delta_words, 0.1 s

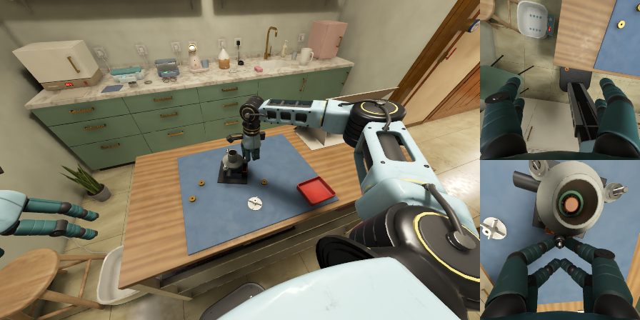R 41 480 467, 0 100 1, -21 0 98, 11, tips 19 -13 130, 19 14 130, -19 6 130, -19 -6 130. L -329 289 82, 0 100 0, 88 0 47, 112, tips 19 66 131, 19 -66 131, -19 -66 131, -19 66 131. Base. Head -28 47. Camera 585, 0 73 69, 100 0 0

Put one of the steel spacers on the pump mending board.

R right 1 up 19 tipaway 0 close 11t500504499i500493497m500494497r500506497 L right 0 B500500500 E501500
